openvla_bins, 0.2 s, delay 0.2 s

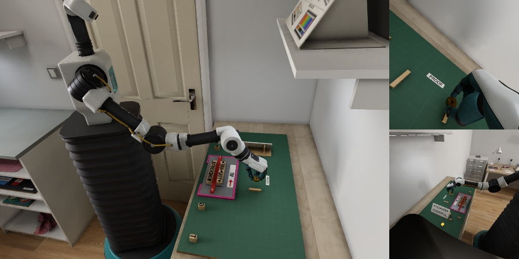R 262 204 1009, 9 85 52, 98 1 -19, 9, tips 15 29 124, 15 63 125, 7 45 63, -10 42 57, -22 41 52. Base. Camera 789, -9 -85 -52

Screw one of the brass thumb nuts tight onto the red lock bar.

87 135 126 124 94 108 0 128 128 128 128 128 128 128 128 128 128 128 128 128 128 128 128 128 128
